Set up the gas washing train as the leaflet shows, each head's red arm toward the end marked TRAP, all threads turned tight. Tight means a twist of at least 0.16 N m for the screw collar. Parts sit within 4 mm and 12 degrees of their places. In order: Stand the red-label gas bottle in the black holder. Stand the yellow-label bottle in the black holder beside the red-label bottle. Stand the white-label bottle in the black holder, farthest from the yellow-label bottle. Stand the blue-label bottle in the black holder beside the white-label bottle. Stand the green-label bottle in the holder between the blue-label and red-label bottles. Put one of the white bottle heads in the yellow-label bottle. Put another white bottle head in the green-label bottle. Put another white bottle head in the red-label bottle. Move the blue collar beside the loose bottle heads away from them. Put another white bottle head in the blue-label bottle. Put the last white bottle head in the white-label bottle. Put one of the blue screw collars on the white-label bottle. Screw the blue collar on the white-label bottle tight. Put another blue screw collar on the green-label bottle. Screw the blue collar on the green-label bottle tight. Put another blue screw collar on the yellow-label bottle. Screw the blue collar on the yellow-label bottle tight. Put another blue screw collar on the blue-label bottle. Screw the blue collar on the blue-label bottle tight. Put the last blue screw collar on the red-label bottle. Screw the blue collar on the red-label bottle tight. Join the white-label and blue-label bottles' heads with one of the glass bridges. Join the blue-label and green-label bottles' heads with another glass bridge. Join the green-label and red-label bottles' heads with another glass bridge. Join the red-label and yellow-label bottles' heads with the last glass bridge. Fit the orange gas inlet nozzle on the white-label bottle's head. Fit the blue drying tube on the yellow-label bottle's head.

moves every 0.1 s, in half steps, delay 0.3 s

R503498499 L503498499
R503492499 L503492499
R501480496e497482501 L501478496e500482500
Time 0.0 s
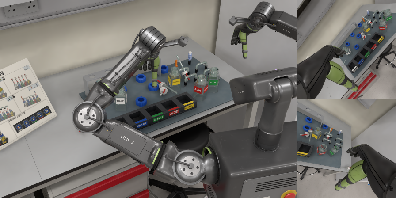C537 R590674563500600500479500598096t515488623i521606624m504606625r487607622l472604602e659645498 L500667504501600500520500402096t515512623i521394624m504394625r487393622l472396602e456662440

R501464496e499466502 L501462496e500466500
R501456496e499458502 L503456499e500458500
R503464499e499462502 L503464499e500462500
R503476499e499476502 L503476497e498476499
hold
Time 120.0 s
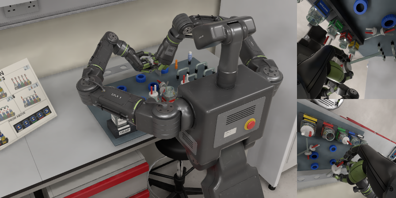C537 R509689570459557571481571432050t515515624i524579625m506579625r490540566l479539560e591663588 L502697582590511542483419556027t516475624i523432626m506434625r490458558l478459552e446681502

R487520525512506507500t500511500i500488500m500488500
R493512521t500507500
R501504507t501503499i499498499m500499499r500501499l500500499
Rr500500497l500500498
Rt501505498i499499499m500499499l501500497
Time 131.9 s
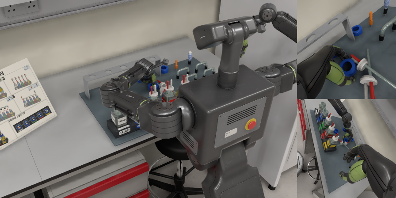C537 R592690581500600500403500525036t515521624i524572625m506572626r490540566l479539560e676677551 L501753614525597506526500403054t515488624i524420625m506418625r490460566l479461559e463697517

Lt499500500i500500501m501500500
Lt500494500i500502500m500501500r500500499
L497492497t501487499i500506499m500504499r500500497l500500498
L488468488t501484498i499507498m499507498
L473444477i499507499r500500497l501500497
L440456452t501485498i499508499m500508498r500500497e446470454
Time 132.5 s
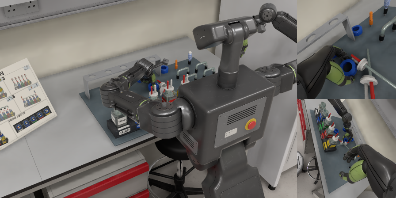C537 R592690581500600500403500525036t515521624i524572625m506572626r490540566l479539560e676677551 L500753614525597506526500403051t515487624i524422626m507421625r490460566l479461559e463697517

L408482426l501499498
L394498414r500500497l500500498
L392500413l500500498
L393498415r500499497l500500498
L399500418e456490406
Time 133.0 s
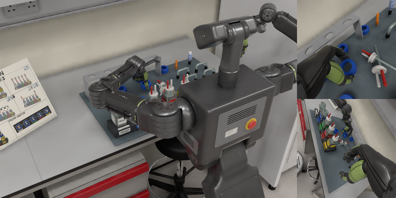C537 R592690581500600500403500525036t515521624i524572625m506572626r490540566l479539560e677677551 L488745604525597507526500403048t515485624i524423625m506422625r490460561l479461556e451692507

L422516435r500499498l500499498
L449530458
L475534478
L491528491r500499499l500499499
L501514498
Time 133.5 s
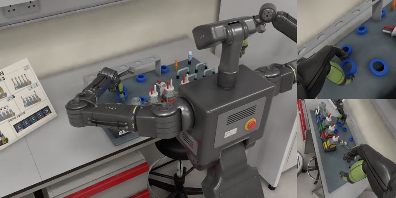C537 R591690581500600500403500525036t515521624i524572625m506572626r490540566l479539560e677677551 L461746582525597507526501403048t515485624i524423625m506422625r490459558l479460553e437692482

hold
Lr499499499
hold
R496500498500498500500t500494500i500506500m500506500 Lt501489499i499506500m500506499
R470516509503490499500t500492500i500508500m500508500 Lt500496500i500502500m500502500r501500500
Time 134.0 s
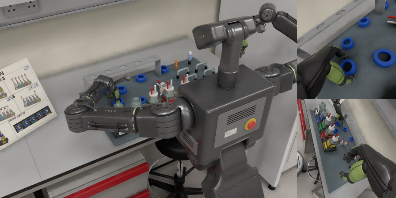C537 R591690581500600500403500525036t515521624i524572625m506572626r490540566l479539560e677677551 L458752580525597507525500403048t515485624i524423625m506422625r490458557l478459551e437694479

R441536520504480495500i500507500m500507500 L498492499t500501500i500499500m500499500
R417552529506472492500t500496500 L490464498t500503500i500497500m500497500
R402560533507468490500e418528595 L484430493t500505500i500495500m500495500
R395564534507466490500e406526589 L488402477501504503500t500505500i500494500m500495500r500501504l500501504
R398564533509466491500e400530578 L497392457500508504500t500502500l500501503
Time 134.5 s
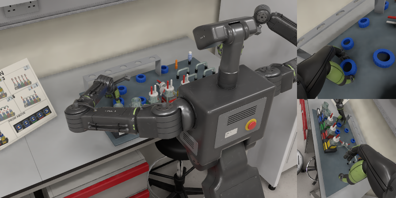C537 R585694583501600501402501517050t515515624i524579625m506580626r490540566l479539560e672678558 L458752580525597507525500403050t515487625i524422625m506422625r490458556l478459551e437694479

R399564532507466490500 L503402425501514507500i500498500r499501507l500500504
R398562533507466490500 L507422396501520512500r499501505l500500503e486464413
R397562535507466490500 L507430385501524512500r500501505l500500503
R397566535506466487500 L507434385500524511500r500500502
R396566537504466486500 L506432387500524511500r500500502l500500502
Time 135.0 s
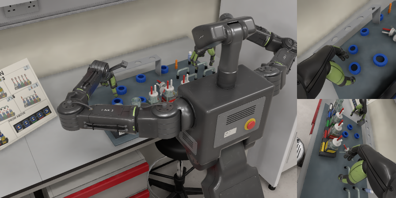C537 R558712593510599507402511486053t515513624i524580625m506581626r490540566l479539560e646687581 L456728571522597506520502402060t515491625i524416625m506416625r490459561l478460554e434685469

R398564538504466486500 L506432387498524510500l501501502
R400564539503466488500 L509432386498524510500
R405564537503468488500 L509432386498524510500
R423560530504474491500 L509430386497524512500
R447550520503482493500 L510432388495524511500
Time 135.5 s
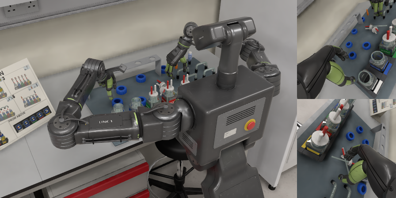C537 R530730603519597515413523456053t515513624i524580625m506581626r490540566l479539560e611693590 L457710540511599504498504400060t515491625i524416625m506416625r490460566l478460558e435678442

R477530512503490497500 L511440402496522509500
R498508505 L508450423497518507500
L506470457497510503500
L504488486
hold
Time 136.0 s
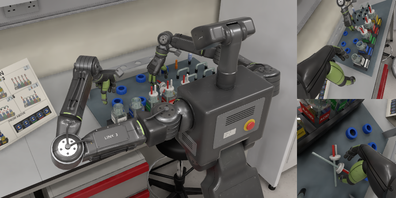C537 R511745610524595520427531439053t515513624i524580625m506581626r490540566l479539560e583695586 L459693510501600501477502403060t515491625i524416625m506416625r490460566l479461559e442678421

hold
hold
hold
R504496500 L507498499
R506496501 L509496500
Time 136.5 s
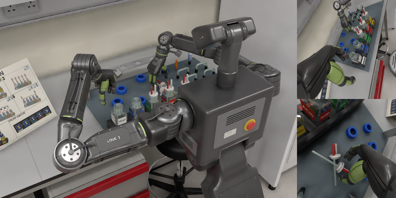C537 R512745610523595521426531440053t515513624i524580625m506581626r490540566l479539560e584695586 L459690505500600500472500404060t515491625i524416625m506416625r490460566l479461559e443679418

hold
hold
hold
R505512498497500501500
R507526499497500503500e505510498
